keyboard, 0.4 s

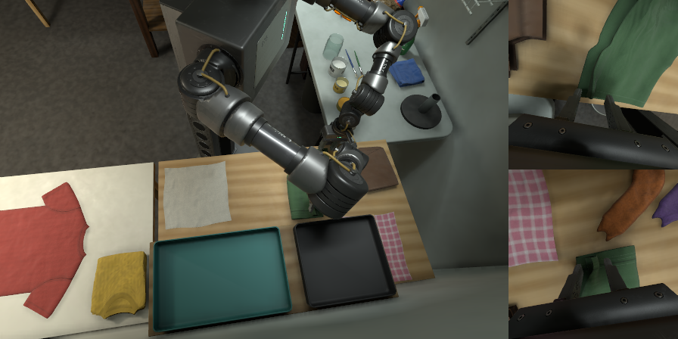R 285 972 251, -4 95 -31, -99 -8 -11, 39. L 346 970 508, -12 99 -12, -98 -14 -12, 43. Base. Camera 1831, 4 92 38, 100 -5 0

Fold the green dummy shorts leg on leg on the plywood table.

R> d1 f15 s3 i1 x3 L> f18 x7
